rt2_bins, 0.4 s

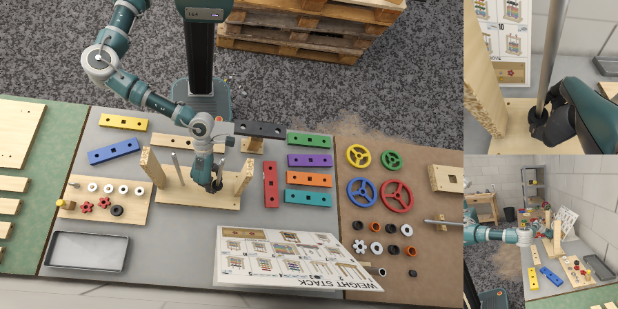R 684 50 87, 23 44 -87, 88 -47 0, 18, tips 14 24 124, 15 68 125, 7 45 63, -10 43 56, -22 41 51. Base. Camera 879 3 933, -34 12 -93, 6 99 10

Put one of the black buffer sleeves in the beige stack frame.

0 128 128 104 128 128 128 247 128 128 128 128 128 128 128 128 128 128 128 128 128 128 128 128 128 128
